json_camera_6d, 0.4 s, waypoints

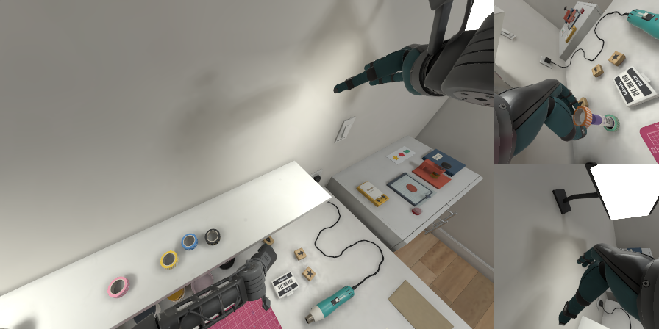R 219 -173 387, -51 -5 86, 76 -50 42, 96, tips 15 -12 123, 21 106 124, 4 106 125, -13 107 122. L 52 370 749, -23 45 86, -74 49 -46, 35, tips 15 -21 124, 21 -74 125, 4 -70 125, -12 -66 122. Base. Camera 930, 0 -67 -74
{"right": {"position": [0.219, -0.173, 0.387], "rotation": [-0.410, -0.863, -0.295, 0.758, -0.503, 0.416], "gripper": 0.096, "thumb": [0.015, -0.012, 0.123], "index": [0.021, 0.106, 0.124], "middle": [0.004, 0.106, 0.125], "ring": [-0.013, 0.107, 0.122]}, "left": {"position": [0.052, 0.370, 0.749], "rotation": [0.628, 0.747, -0.217, -0.742, 0.492, -0.455], "gripper": 0.035, "thumb": [0.015, -0.021, 0.124], "index": [0.021, -0.074, 0.125], "middle": [0.004, -0.070, 0.125], "ring": [-0.012, -0.066, 0.122]}, "base": [0.000, 0.000, 0.000]}

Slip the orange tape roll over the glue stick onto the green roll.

{"right": {"position": [0.219, -0.173, 0.386], "rotation": [-0.411, -0.863, -0.295, 0.757, -0.503, 0.416], "gripper": 0.096, "thumb": [0.015, -0.012, 0.123], "index": [0.021, 0.106, 0.124], "middle": [0.004, 0.106, 0.125], "ring": [-0.013, 0.107, 0.122]}, "left": {"position": [0.051, 0.394, 0.775], "rotation": [0.620, 0.753, -0.222, -0.751, 0.487, -0.446], "gripper": 0.021, "thumb": [0.016, -0.032, 0.122], "index": [0.020, -0.063, 0.123], "middle": [0.004, -0.069, 0.125], "ring": [-0.012, -0.066, 0.122]}, "base": [0.000, 0.001, 0.000]}
